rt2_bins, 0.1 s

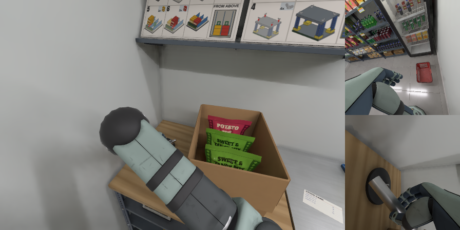R 522 -432 1037, -18 -48 -86, 83 -54 13, 19, tips 14 24 104, 18 55 105, 4 55 105, -10 54 102. L 201 476 1459, 36 5 -93, 83 -47 30, 81, tips 13 10 103, 18 -89 104, 3 -89 105, -11 -90 102. Base. Head -47 33. Camera 115 -65 1576, 57 -61 -54, -73 -68 0

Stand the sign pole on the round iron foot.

0 132 125 131 116 135 133 242 128 128 128 128 128 128 128 128 128 128 128 128 128 128 128 128 128 128 0 128 128 128 128 128 128 128 128 128 128 128 128 128 128 128 128 128
